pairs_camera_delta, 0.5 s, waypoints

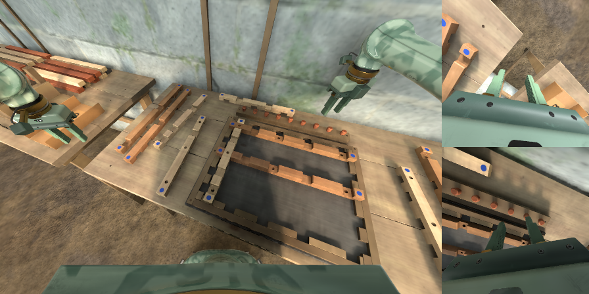R 397 -133 528, 0 58 81, 97 -19 13, 43. L -496 -29 499, 0 58 81, -99 11 -8, 44. Base. Head 0 54. Camera 454, 0 -59 -81

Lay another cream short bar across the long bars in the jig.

R: position x=+11 y=-4 z=+3 rotation rx=+0.2 ry=-0.6 rz=-1.4 | L: position x=+0 y=+0 z=+0 | base forward=+0 left=+0 turn_left=+0.0 | head pan=-0.1 tilt=+0.1
